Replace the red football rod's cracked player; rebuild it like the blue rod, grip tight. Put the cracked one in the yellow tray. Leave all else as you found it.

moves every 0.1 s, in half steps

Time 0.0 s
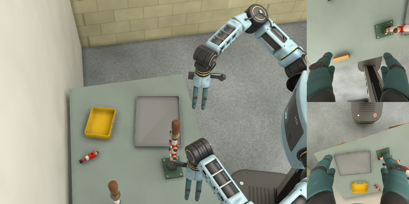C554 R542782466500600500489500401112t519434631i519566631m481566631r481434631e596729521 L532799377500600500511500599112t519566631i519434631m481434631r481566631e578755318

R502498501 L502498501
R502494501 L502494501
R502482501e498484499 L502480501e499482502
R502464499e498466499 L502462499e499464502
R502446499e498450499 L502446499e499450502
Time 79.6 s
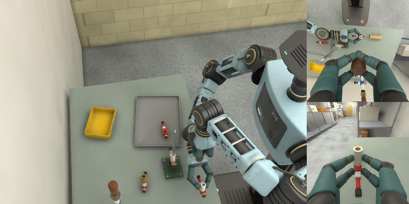C554 R543833386516533407402500483013t518486630i519515631m481515630r481485630e566793503 L534757385500600500524500403000t521503627i519492630m481495628r481506629e576698321

R506594498
R502566501i500488495
R502544501
R501524502
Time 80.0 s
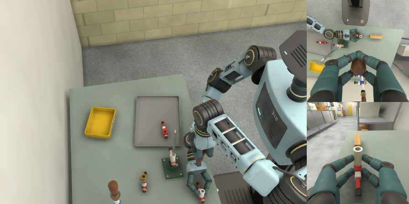C554 R544847385516534407401500483013t518485630i519515631m481515630r481485630e570798497 L534757385500600500524500403000t521503627i519492630m481495628r481506629e576698321

hold
hold
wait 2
R502500499t500503499i500494498m500495498r500505498
Rt500501500i500501500m500499500r500499500
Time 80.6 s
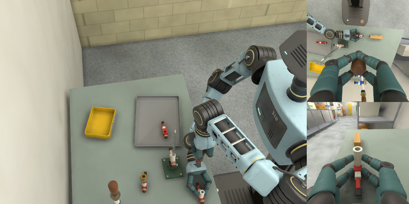C554 R544848385516534407401500483014t518485630i519515631m481515630r481484630e571798497 L534757385500600500524500403000t521503627i519492630m481495628r481506629e576698321

Rt500498500i500502500m500502500r500498500
R501498504t500496500i500504500m500504500r500496500
R498486515t500489500i500511500m500512500r500490500
R497472530t500488500i500512500m500512500r500489500
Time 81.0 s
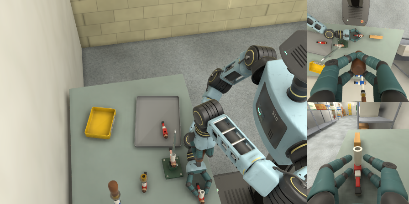C554 R544847387516534407401500483028t518478630i519522631m481522631r481478631e571798497 L534757384500600500524500403000t521503627i519492630m481495628r481506629e576698321

R495444544t500491501e485468555
R492422555
R489404554m500502501
R487402554
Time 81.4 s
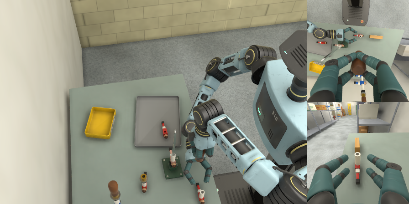C554 R542834395515535407401500484042t518471631i519529631m481529631r481471631e568791508 L534757385500600500524500403000t521503627i519492630m481495628r481506629e576698321

R479418567
R469440589r500500501
R461460610
R456470622
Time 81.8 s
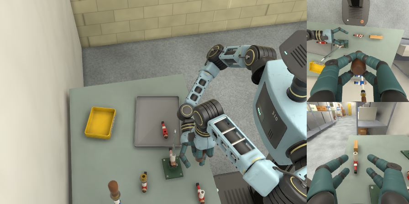C554 R536824411516535408401500483042t518471631i519529631m481529631r481471631e569783520 L534757385500600500524500403000t521503627i519492630m481495628r481506629e576698321

R453474627e519446555
R452474630
R451476628
R450480624
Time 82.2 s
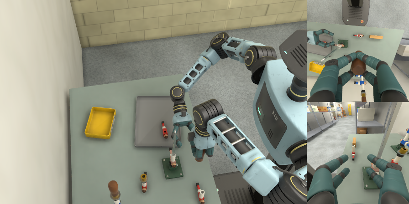C554 R528820432516535407401500483042t518471631i519529631m481529631r481471631e573773529 L534757385500600500524500403000t521503627i519492630m481495628r481506629e576698321

R448492604
R446506575
R444530530
R443550486
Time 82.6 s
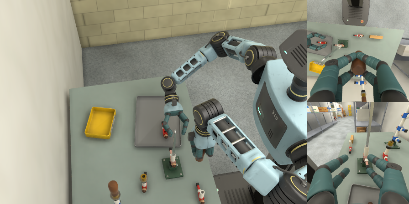C554 R519822444516534407401500483042t518471631i519529631m481529631r481471631e572772529 L534757385500600500524500403000t521503627i519492630m481495628r481506629e576698321

R454560445
R467560420
R487546410e464542438
R502532410
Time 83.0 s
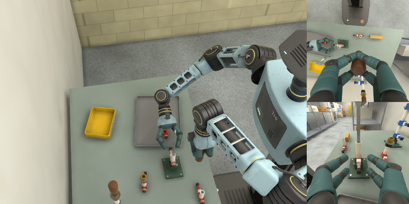C554 R513831433517533407402500483042t518471631i519529631m481529631r481471631e566782518 L534757385500600500524500403000t521503627i519492630m481495628r481506629e576698321

R511518419
R513510433
R510504457
hold
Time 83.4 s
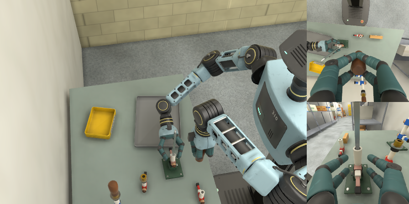C554 R515834421516534407401500483042t518471631i519529631m481529631r481471631e564785512 L534757385500600500524500403000t521503627i519492630m481495628r481506629e576698321

hold
hold
hold
Rt500512500i500488500m500487500r500513500
hold
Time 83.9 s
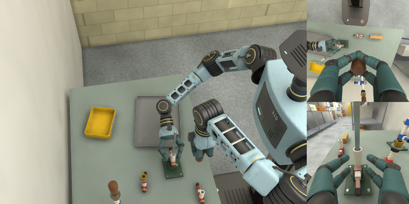C554 R515834421516534407401500483032t518477631i519525631m481524632r481476632e564785512 L534757385500600500524500403000t521503627i519492630m481495628r481506629e576698321

Rt500512500i500488500m500487500r500513500
Ri500489500
Rt500505500i500495500m500494500r500506500
R502496499t500501500i500499500m500497499r500503499
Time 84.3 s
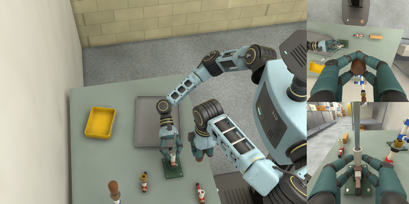C554 R515834421516534407401500483016t518484632i519516632m481516632r481484632e564785512 L534757385500600500524500403000t521503627i519492630m481495628r481506629e576698321

R502482499t500505498i500495498m500492497r500508497
R501460498t500508496i500490495m500487494r500513494
R502432499t500509496i500487494m500485493r500515493
R502410499
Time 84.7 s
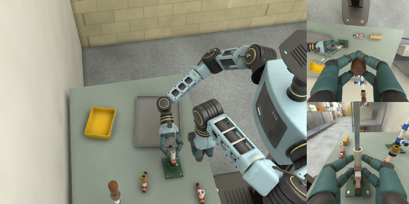C554 R515827421516534407401500483013t518485631i519515630m481515631r481485631e564783515 L534757385500600500524500403000t521503627i519492630m481495628r481506629e576698321

R502398499m500486494r500514494
R502392499
R502390499e486456529
R502388499
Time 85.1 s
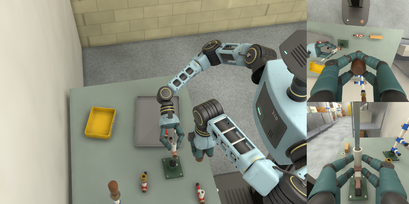C554 R515809421516535407401500483013t518485631i519515630m481515631r481485631e563777521 L534757385500600500524500403000t521503627i519492630m481495628r481506629e576698321

R502390499
R502390499
R502394499
R502398499
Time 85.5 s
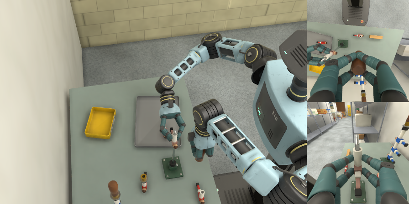C554 R515791421516535407401500483013t518485631i519515630m481515631r481485631e561769525 L534757385500600500524500403000t521503627i519492630m481495628r481506629e576698321

R502402499
R502404499
R502404499
R500404500e482468501
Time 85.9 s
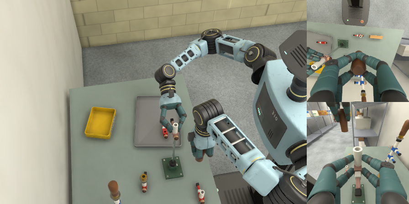C554 R515774421516534407401500483013t518485631i519515630m481515631r481485631e559764526 L534757385500600500524500403000t521503627i519492630m481495628r481506629e576698321

R496406501
R487414500
R465436500
R438464502
